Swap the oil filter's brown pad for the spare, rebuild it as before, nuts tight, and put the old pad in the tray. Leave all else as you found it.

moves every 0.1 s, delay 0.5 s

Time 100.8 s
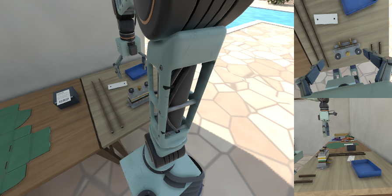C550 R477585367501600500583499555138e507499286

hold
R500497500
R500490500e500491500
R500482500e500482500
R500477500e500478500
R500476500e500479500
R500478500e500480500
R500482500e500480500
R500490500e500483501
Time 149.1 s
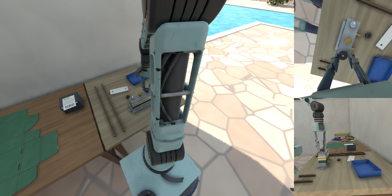C550 R497619370501600500408501540032e507501297

R500500500500503500511
R500500500500509500500
R500500500500529500500
R500500500500548500500
R500500500499556500500
R500500500499558500500
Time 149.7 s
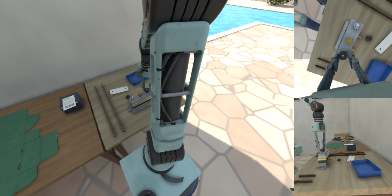C550 R497619370500600500405500530032e508501297

R500500500500557500500
R500500500500559500500
R500500500500559500500
R500500500499558500500
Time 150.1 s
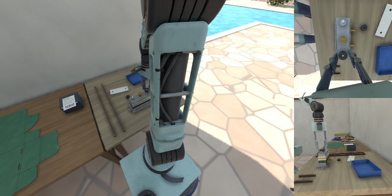C550 R497619370500600500433500574043e507501297

R500500500499558500500
R500500500500558500500
R500500500500557500500
R500500500499558500500
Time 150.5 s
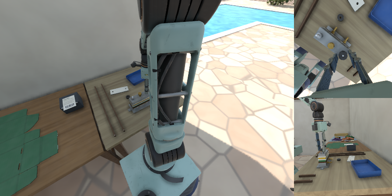C550 R497619370500600500515500599043e506501297

R500500500499559500500
R500500500500558500500
R500500500500557500500
R500500500499557500500e493501499
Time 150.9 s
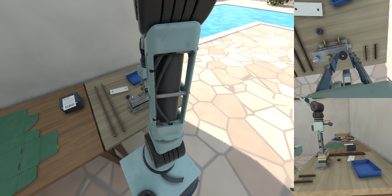C550 R497619370500600500585500552043e504501296

R500500500499558500500
R500500500500558500500
R500500500500558500500
R500500500499557500500
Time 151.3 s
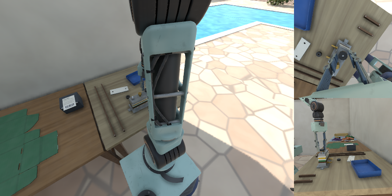C550 R497619370500600500597500476043e503501296

R500500500499558500500
R500500500500558499500
R500500500500558499500
R500500500500554500500
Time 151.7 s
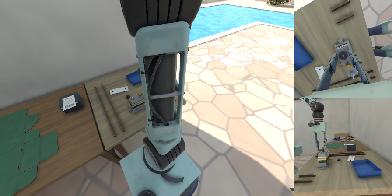C550 R497619370500600500533500406043e500502296

R500500500500534500500
hold
hold
hold
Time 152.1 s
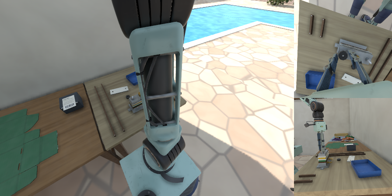C550 R497619370500600500458500409043e498502296

R500500500500497500482
R500500500500491500500
R500500500500472500500
R500500500500452500500
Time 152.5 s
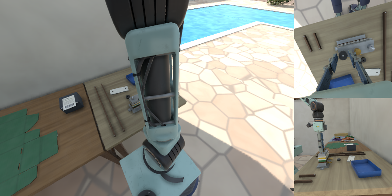C550 R497619370500600500418500443043e497502295

R500500500500443500500
R500500500500441501500
R500500500500441501500
R500500500501441500500
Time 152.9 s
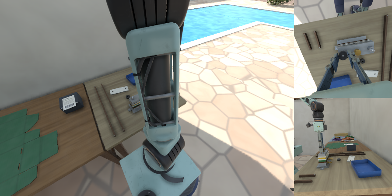C550 R497619370500600500422500438035e497502295

R500500500501442500500
R500500500501441500500
R500500500501442501500
R500500500501442501500
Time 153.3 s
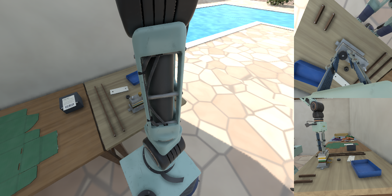C550 R497619370500600500501500400033e499502296

R500500500501442501500
R500500500501441501500
R500499500500442501500
R500499500500442501500
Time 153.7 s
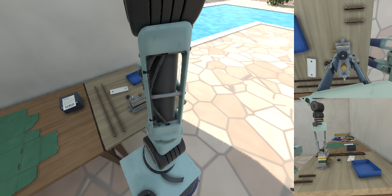C550 R497619370500600500578499438033e501502296

R500499500500443501500
R500499500500441501500
R500499500500441501500
R500499500500442501500
